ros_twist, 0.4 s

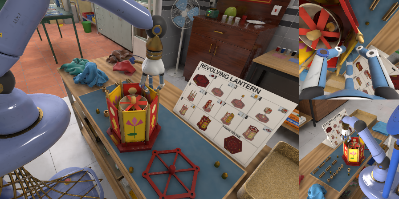R 538 -163 1011, -3 0 -100, 100 0 -3, 12, tips 0 -18 146, 10 7 145, -9 7 145. Base. Camera 187 -594 1396, 49 61 -62, 80 -60 4

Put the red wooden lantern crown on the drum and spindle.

twist: {linear: {x: 0.002, y: -0.011, z: 0.077}, angular: {x: 0.00, y: 0.00, z: 0.00}}
gripper: {position: 0.031}
thumb: {thumb_x: 0.000, thumb_y: -0.008, thumb_z: 0.002}
index: {index_x: 0.015, index_y: 0.008, index_z: 0.004}
middle: {middle_x: -0.012, middle_y: 0.006, middle_z: 0.004}
cmd_vel: {linear: {x: 0.000, y: 0.000}, angular: {z: 0.000}}
